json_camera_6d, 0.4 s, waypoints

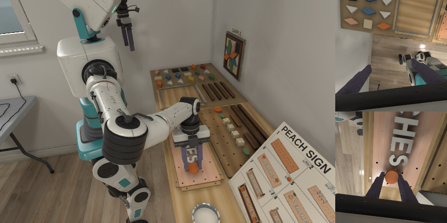R 99 216 746, 11 90 41, 99 -15 7, 42. L -238 -406 1183, 8 82 56, 42 49 -77, 128. Base. Camera 635, -8 -82 -56
{"right": {"position": [0.099, 0.216, 0.746], "rotation": [-0.125, -0.400, 0.908, 0.986, -0.148, 0.071], "gripper": 0.042}, "left": {"position": [-0.238, -0.406, 1.183], "rotation": [0.906, -0.296, 0.304, 0.417, 0.486, -0.768], "gripper": 0.128}, "base": [0.000, 0.000, 0.000]}

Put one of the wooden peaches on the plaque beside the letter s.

{"right": {"position": [0.099, 0.217, 0.747], "rotation": [-0.125, -0.400, 0.908, 0.986, -0.149, 0.070], "gripper": 0.030}, "left": {"position": [-0.238, -0.406, 1.183], "rotation": [0.906, -0.296, 0.304, 0.417, 0.486, -0.768], "gripper": 0.128}, "base": [0.000, 0.000, 0.000]}
